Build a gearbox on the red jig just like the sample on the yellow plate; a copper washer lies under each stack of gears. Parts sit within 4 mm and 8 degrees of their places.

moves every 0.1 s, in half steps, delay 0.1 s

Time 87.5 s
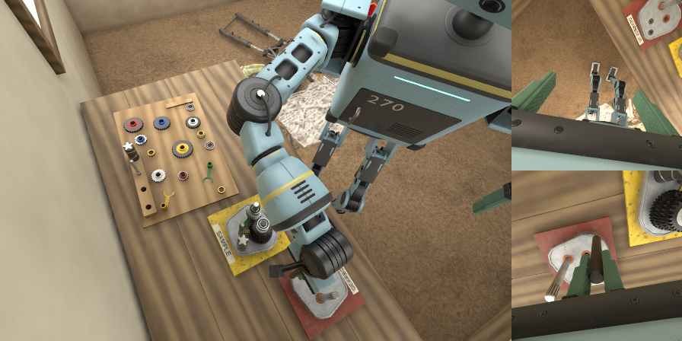C561 R545680276500600500454500589017e510608342 L630616291501600501406500534110e698594287

R573518502
R545520501
R522518500
R506510500
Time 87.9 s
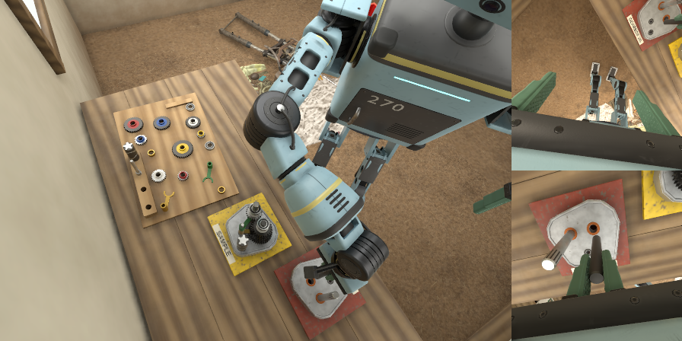C561 R562684276500600500454500589017e518611337 L630616291500600501406500534110e698594287

R502502501
hold
hold
R494500498
R488502493
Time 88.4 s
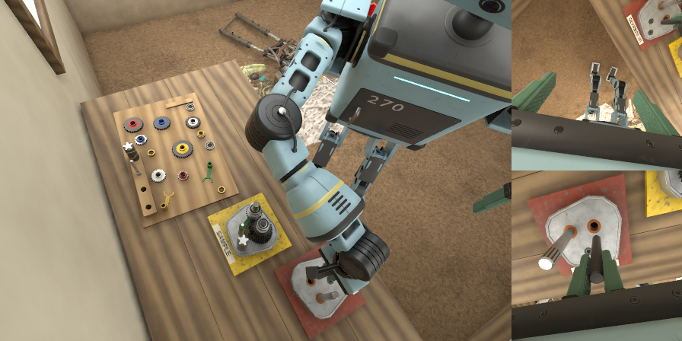C561 R563685276500600500454500589017e518612337 L630616291500600501406500534110e698594287

R480504490
R479506489
R482506491
R491508494
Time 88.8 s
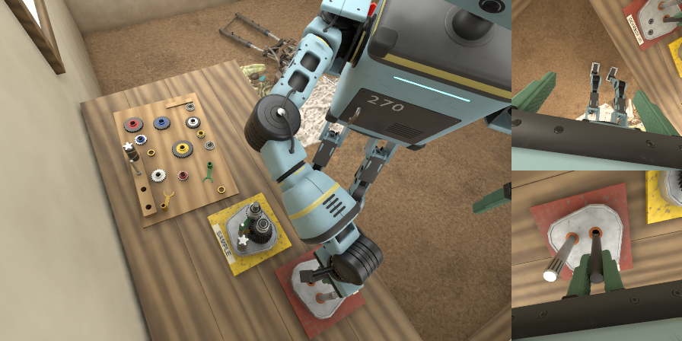C561 R559686274500600500454500589017e518612337 L629616291500600501406500534110e699594287

R497510497
R500514500
R500512500
R500510500
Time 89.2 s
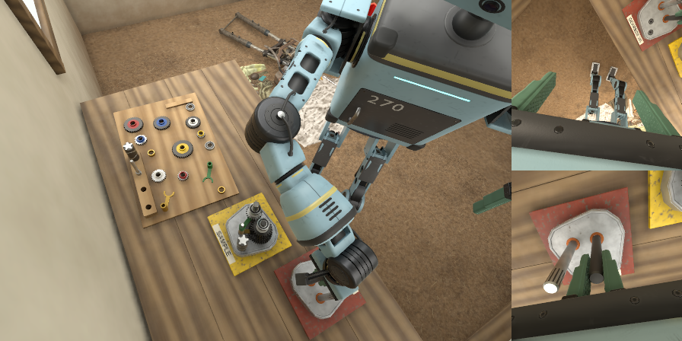C561 R558689274500600500454500589017e519614337 L630616291500600501406500534110e699594287

R500506500
hold
hold
R500504500
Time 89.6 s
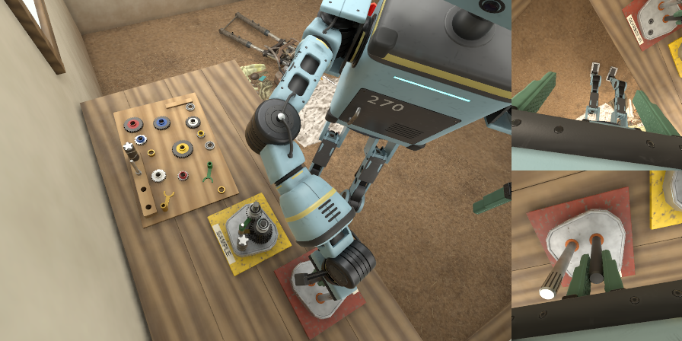C561 R558690274500600500454500589017e519615337 L629616291500600501406500534110e699594287

R500510500
R500514500
R500516500
R500514500
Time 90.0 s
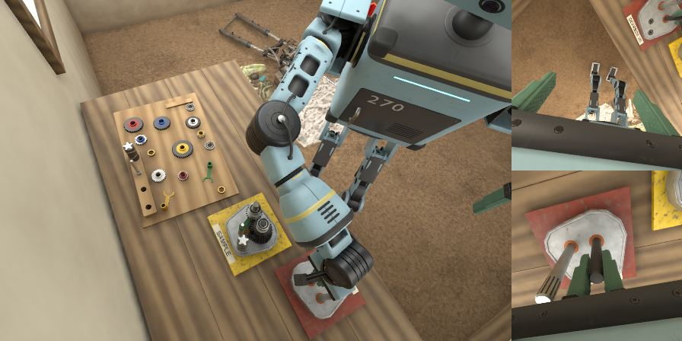C561 R558693274500600500454500589017e519616337 L629616291500600501406500534110e699594287

R500508500
hold
hold
hold
R500500500500500500510
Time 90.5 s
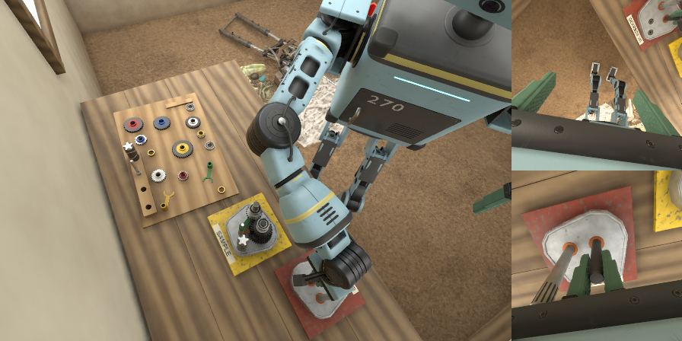C561 R558695274500600500454500589017e519617337 L629616291500600501406500534110e699594287

R500496500500500500508
R500484500
R500466500
R499440502
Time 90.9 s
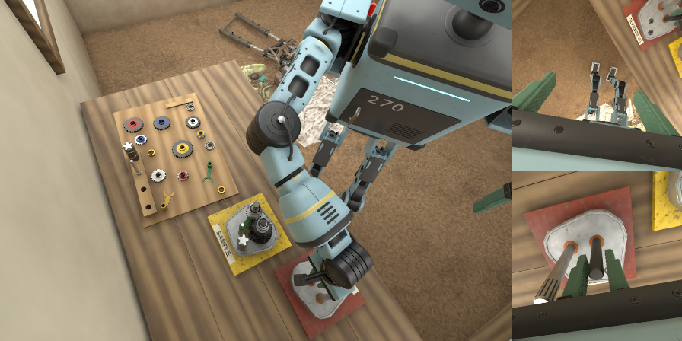C561 R558691274500600500454500589025e519615337 L629616291500600501406500534110e699594287

R493418506
R478416521499506502500
R459424542500512504500e449446535
R443448561500518504500e435454549
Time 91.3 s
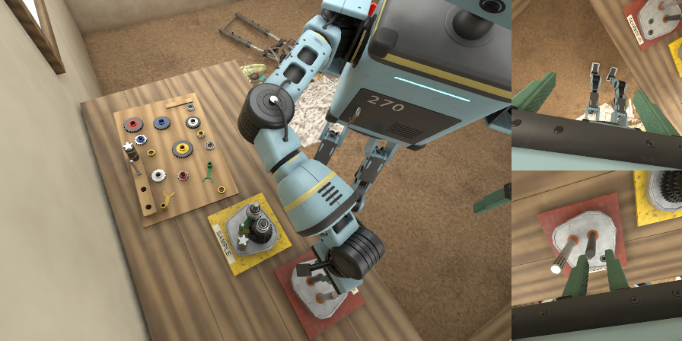C561 R554675277499600499457500590025e514608339 L630616291500600501406500534110e699594287

R431468573498522506500
R427486578499526508500
R424490579498530510500
R426502582500532511500
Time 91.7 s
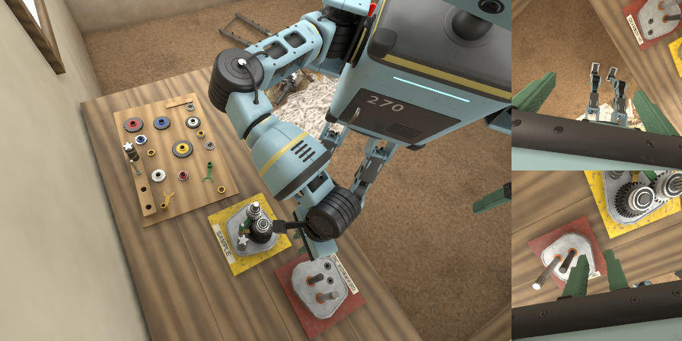C561 R537668295492600497476501597025e495599356 L629616291500600501406500534110e698594287

R428504581500532511500
R431506580500534511500
R433508580500534511520e460496572
R436510578502534512500e469494565
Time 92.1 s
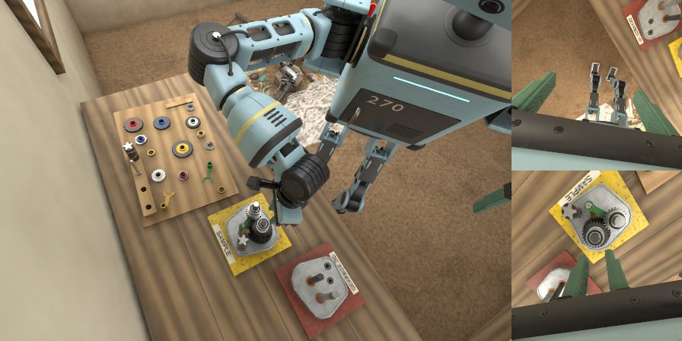C561 R522670313484599500502501600025e485599372 L629616291500600501406500534110e699594287

R439510576504534512500
R440512577504532510500
R442514578504534510500
R444514579504534512500
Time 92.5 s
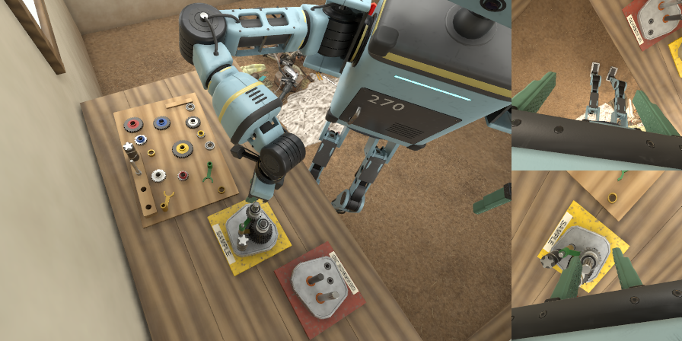C561 R510672329477597506524500597045e480599384 L630616291500600501406500534110e699593287

R447514578504532512500
R446516579504534510500
R447518582507534509500
R448520585507534509500
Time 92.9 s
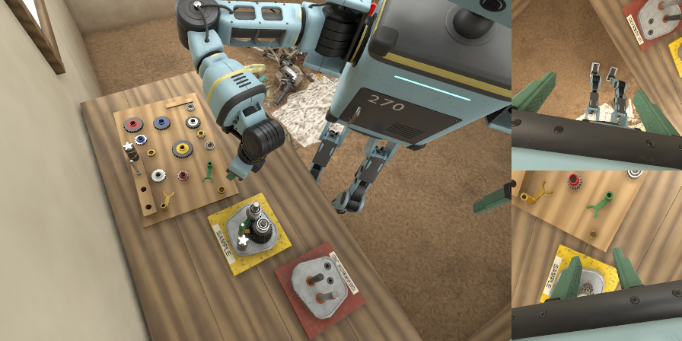C561 R498675346472595515549500587045e476603400 L630616291500600501406500534110e699593287

R448522585507534509500
R448524589509534510500
R448524591509532510500
R450528592508532507500
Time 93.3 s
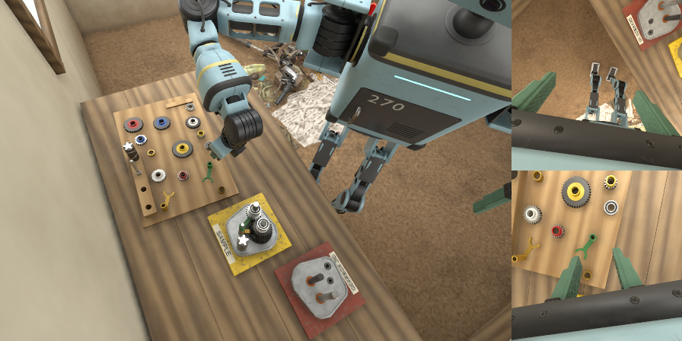C561 R487680366471591528570500572045e476607416 L630616291500600501406500534110e699593287

R450530590509530506500
R452534591509528506500
R453538589509524506500
R457546584507520505500
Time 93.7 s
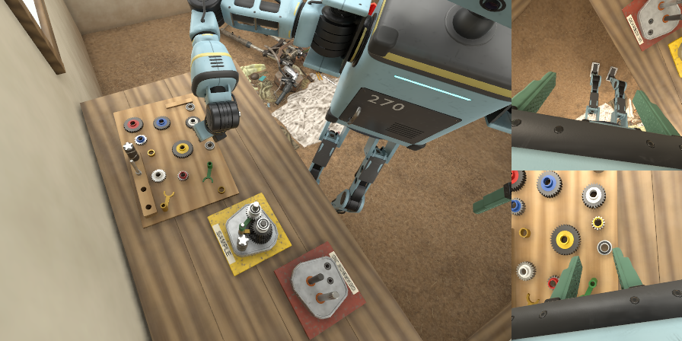C561 R476688386475588540584500554045e479611433 L629616291500600501406500534110e699593287

R462554577503516503500
R469556559501508503500e513506527
R480554539
R489542521
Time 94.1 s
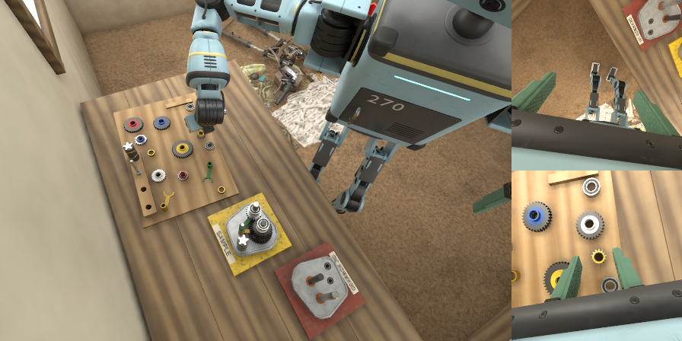C561 R468701402477587544589500546045e482612442 L630616291500600501406500534110e699594287

R497526507
R500512500500500500500
hold
hold
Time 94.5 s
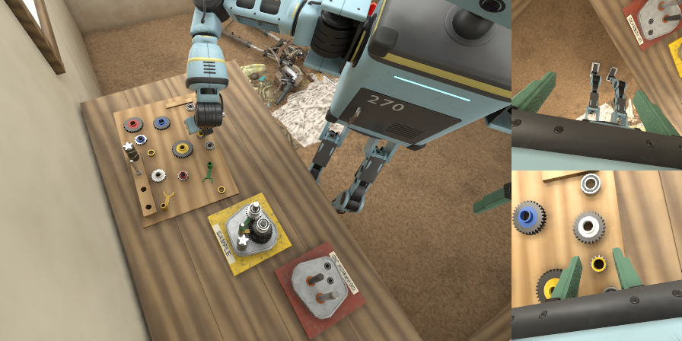C561 R467704403477587544589500546045e481612441 L630616291500600501406500534110e699593287

hold
R502508496
R500518494
R500530494
R500534496
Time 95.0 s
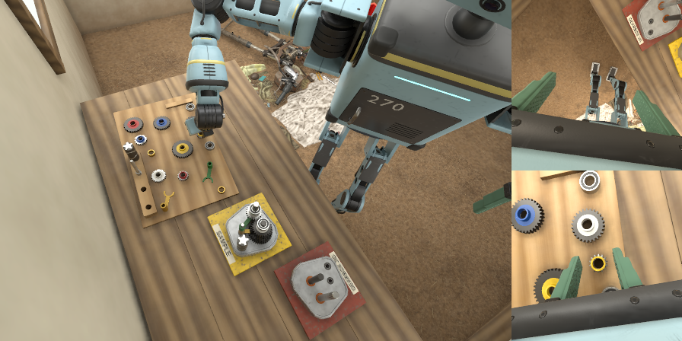C561 R467706402477586545589500546045e481612439 L630616291500600501406500534110e699593287

R501528498
R500518500
R500508500
hold
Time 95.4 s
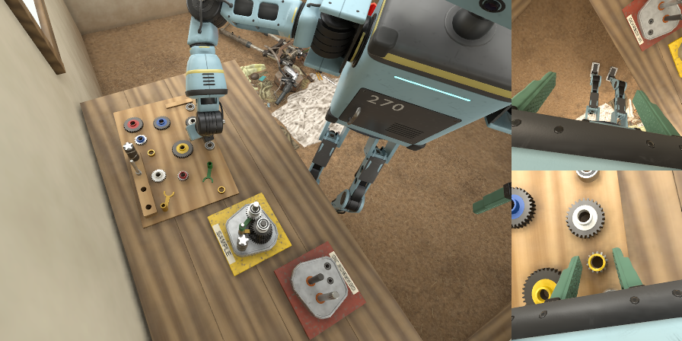C561 R467712402477586545589500546045e479613434 L629616291500600501406500534110e699593287

hold
R500500500500500500460
R500500500500500500460
R500500500500500500460
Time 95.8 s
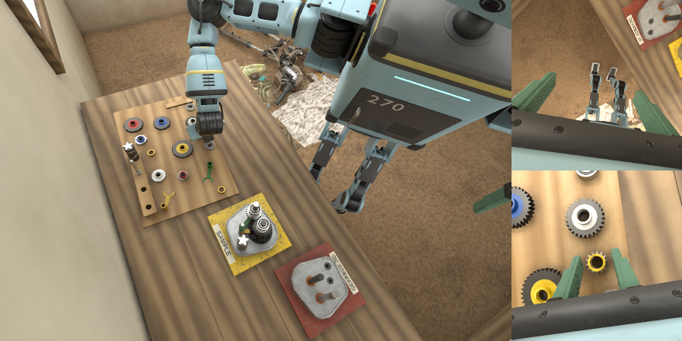C561 R467713402477586544589500546034e479613434 L630616291500600501406500534110e699593287

hold
hold
hold
R500486496
R497472486
